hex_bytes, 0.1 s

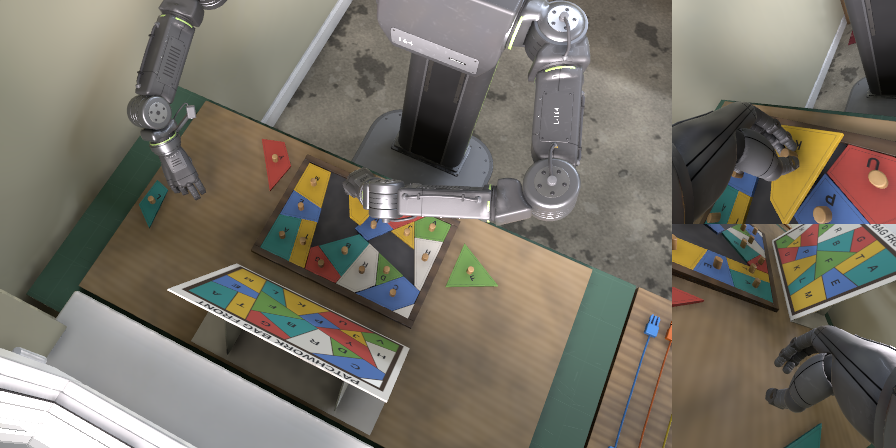R -333 1204 594, 1 100 1, 47 0 -88, 26, tips 12 20 104, 20 58 105, 6 59 105, -8 34 55, -18 33 50. L 48 1206 569, 1 100 0, 47 0 -89, 6, tips 13 -29 104, 20 -46 105, 5 -50 105, -8 -31 52, -18 -33 46. Base. Camera 1280, -1 92 38, 100 1 0

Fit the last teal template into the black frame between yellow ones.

6EF7E38407FF80696DAB38008008008008008008008008008008008008008008007F47FC843808801809FFF800800800800800800800800800800800800800800800800800800
